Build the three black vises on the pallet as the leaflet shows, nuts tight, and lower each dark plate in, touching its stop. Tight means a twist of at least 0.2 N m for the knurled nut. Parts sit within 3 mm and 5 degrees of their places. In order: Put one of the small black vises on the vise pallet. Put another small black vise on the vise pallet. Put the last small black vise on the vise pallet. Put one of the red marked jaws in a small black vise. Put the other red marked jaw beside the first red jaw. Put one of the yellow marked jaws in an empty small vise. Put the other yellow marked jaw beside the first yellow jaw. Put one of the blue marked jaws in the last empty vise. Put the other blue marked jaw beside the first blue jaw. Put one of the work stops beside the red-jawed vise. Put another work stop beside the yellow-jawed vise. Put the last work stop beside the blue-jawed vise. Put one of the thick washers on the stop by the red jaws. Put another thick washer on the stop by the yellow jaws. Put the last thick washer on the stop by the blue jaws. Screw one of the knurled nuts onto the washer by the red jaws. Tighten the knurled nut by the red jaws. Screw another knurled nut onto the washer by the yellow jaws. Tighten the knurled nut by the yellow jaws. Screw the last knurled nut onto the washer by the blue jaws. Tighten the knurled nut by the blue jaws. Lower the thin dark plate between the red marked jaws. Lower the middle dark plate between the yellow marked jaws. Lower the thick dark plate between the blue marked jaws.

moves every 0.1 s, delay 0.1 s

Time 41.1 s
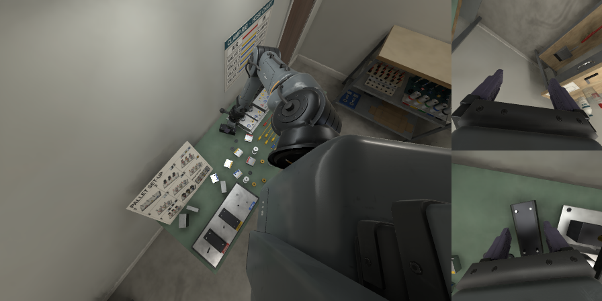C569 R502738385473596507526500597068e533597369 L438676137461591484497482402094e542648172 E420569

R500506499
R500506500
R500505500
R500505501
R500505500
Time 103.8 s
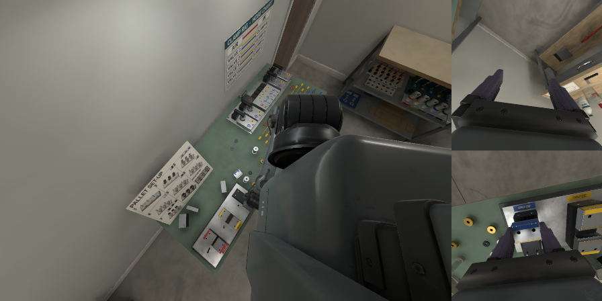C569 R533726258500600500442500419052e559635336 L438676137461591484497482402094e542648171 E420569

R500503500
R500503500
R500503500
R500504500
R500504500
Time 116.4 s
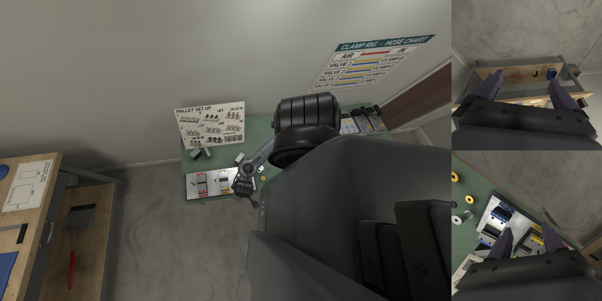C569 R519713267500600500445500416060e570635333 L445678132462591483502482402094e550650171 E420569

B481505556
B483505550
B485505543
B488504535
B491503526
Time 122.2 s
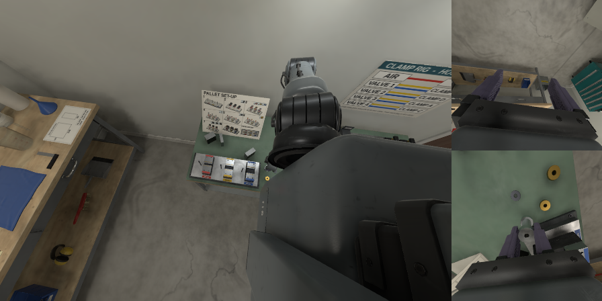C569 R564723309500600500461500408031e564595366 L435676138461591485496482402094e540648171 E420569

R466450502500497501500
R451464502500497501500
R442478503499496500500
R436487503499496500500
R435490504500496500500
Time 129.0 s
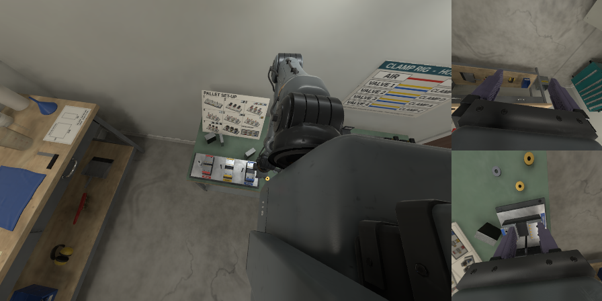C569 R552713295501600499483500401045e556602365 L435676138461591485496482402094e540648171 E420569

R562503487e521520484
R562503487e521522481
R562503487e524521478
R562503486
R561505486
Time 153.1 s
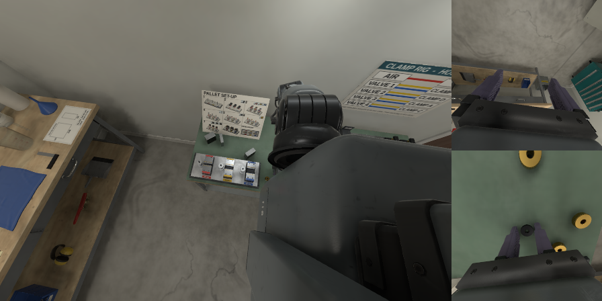C569 R582749307500600500484500401027e563619352 L435676138461591485496482402094e540648171 E420569

hold
R500499500
R500491500
R499480500
R496465501
R491454501
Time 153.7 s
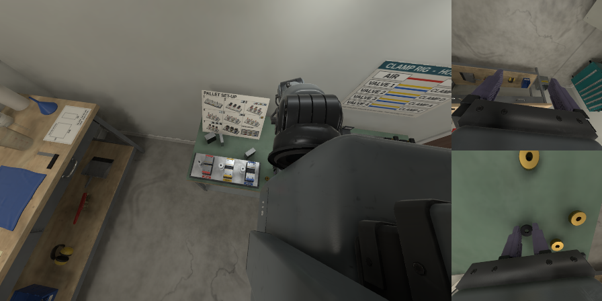C569 R581742307501600500484500401025e563613357 L435676138461591485496482402094e540648171 E420569

R480451502
R468454502
R456466502
R446478503
R441486503
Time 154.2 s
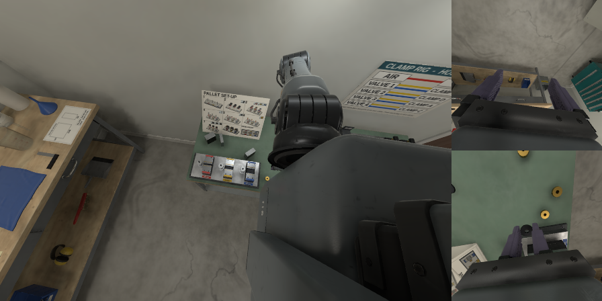C569 R565719308501600500484500401025e558596367 L435676138461591485496482402094e540648171 E420569

R441490504
R441492504
R440492504500500500500e480499504
R440492504e478504502
R441492504
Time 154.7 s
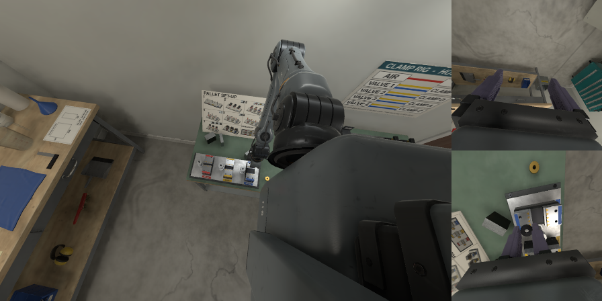C569 R531714311500600500484500401025e548593370 L435676138461591485496482402094e540648171 E420569

R442492504
R442492504
R441492505
R442492504
R441492504
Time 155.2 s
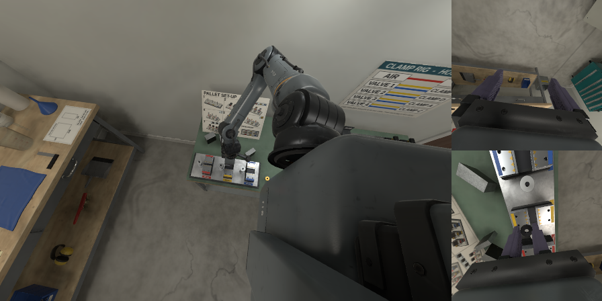C569 R498709313500600499484499401025e534601367 L435676138461591485496482402094e540648171 E420569

R441493504e465513489
R442495504e463512487
R445499503e465512486
R452510502
R461520503
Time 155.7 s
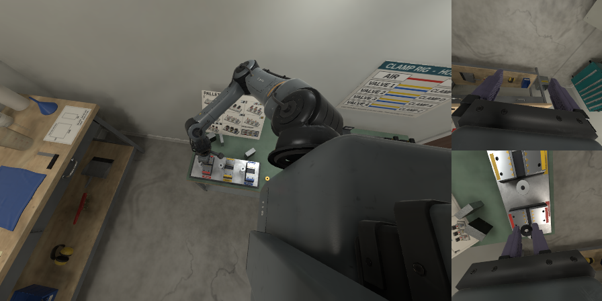C569 R466707315500600500484500401025e515609360 L435676138461591485496482402094e540648171 E420569

R477523502
R492521501
R500513500
hold
hold
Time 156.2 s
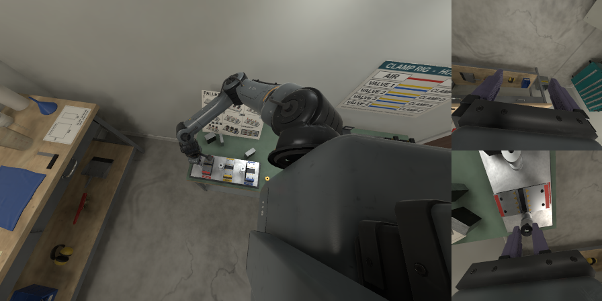C569 R458717316500600500484500401025e511613355 L435676138461591485496482402094e540648171 E420569

hold
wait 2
R500501500
R501503500
R501505500
R500505500
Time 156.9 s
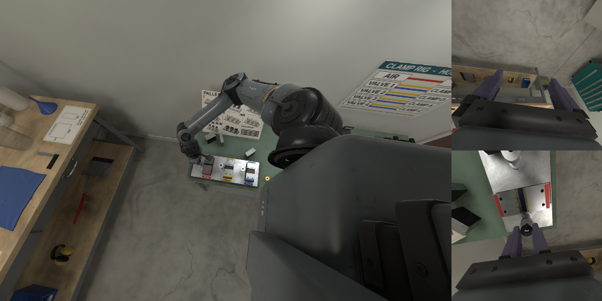C569 R458717316500600500484500401025e511614355 L435676138461591485496482402094e540648171 E420569

R500505500
R500506500
R500506500
R500505500
R500505500
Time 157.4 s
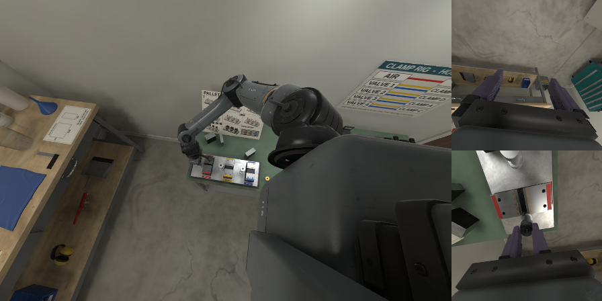C569 R458720316500600500484500401025e511615354 L435676138461591485496482402094e540648171 E420569

R500505500
R500505500
hold
hold
R500501500500500500514
R500501500500500500508
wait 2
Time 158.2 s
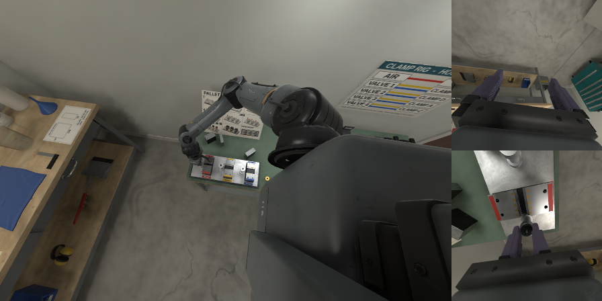C569 R458722316500600500484500401025e511616353 L435676138461591485496482402094e540648171 E420569

hold
hold
R500498500
R500489500
R503479501
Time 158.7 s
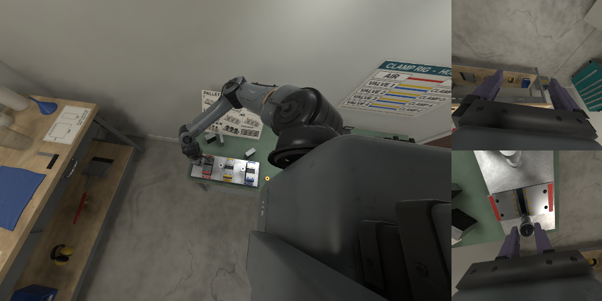C569 R458722316500600500484500401033e511615354 L435676138461591485496482402094e540648171 E420569

R520475506
R540477510
R555488514
R560499515500500500505
R562505515e539473519
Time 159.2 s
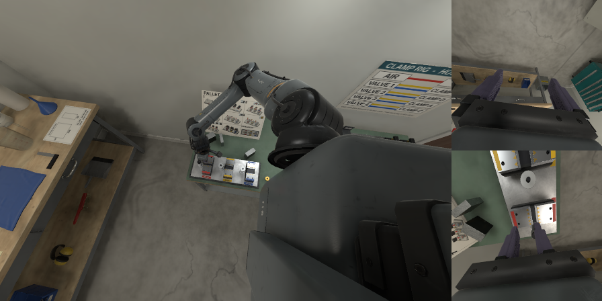C569 R477712321500600500484500401033e528604365 L435676138461591485496482402094e539648171 E420569

R562506515e535470516
R562506516
R563507516
R562507516
R561506515
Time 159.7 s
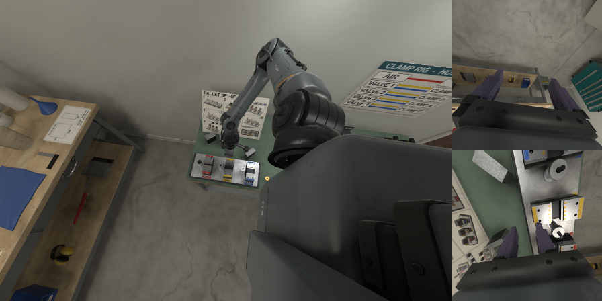C569 R512716329500600500484500401038e546589372 L435676138461591485496482402094e539648172 E420569

R562506515
R562507516
R561507516
R561506516
R562506516
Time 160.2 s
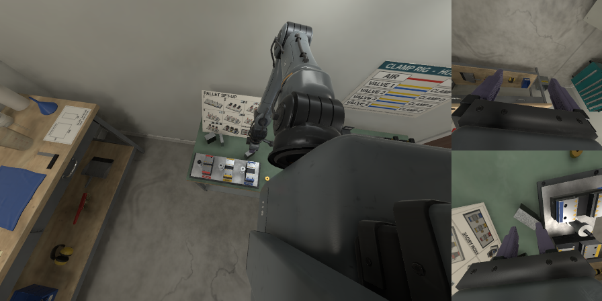C569 R546719338500600500484500401038e554580372 L435676138461591485496482402094e540648171 E420569

R562506516
R562507515
R562507515
R561507515
R560509515
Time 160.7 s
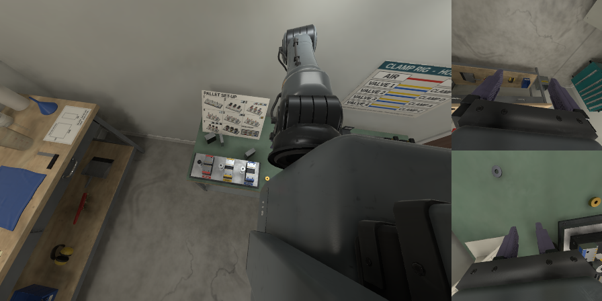C569 R581723347500600500484500401038e559586370 L435676138461591485496482402094e540648171 E420569

R555516514e512530488
R548525512e515537483
R532536508
R522541504
R509537502
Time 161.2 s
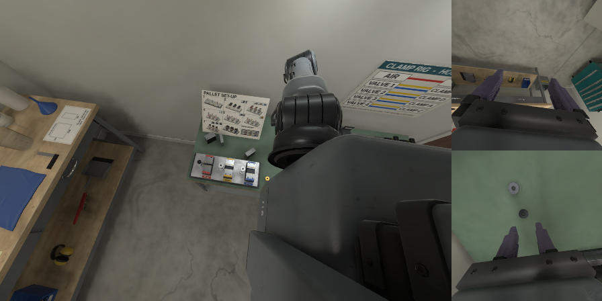C569 R606736353500600499484499401038e568605359 L435676138461591485496482402094e540648171 E420569

R503526501
R500513502
hold
hold
R499500500
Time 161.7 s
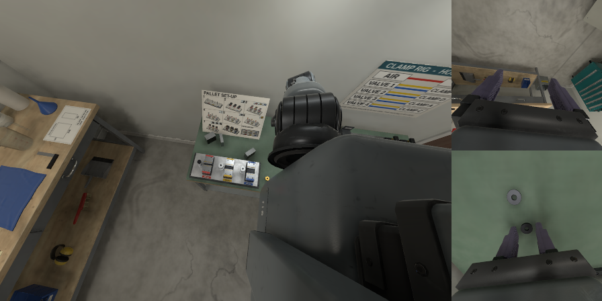C569 R608746353500600500484500401038e570611355 L435676138461591485496482402094e540648171 E420569

hold
hold
R500501500
R500503500
R501504499
R501504499
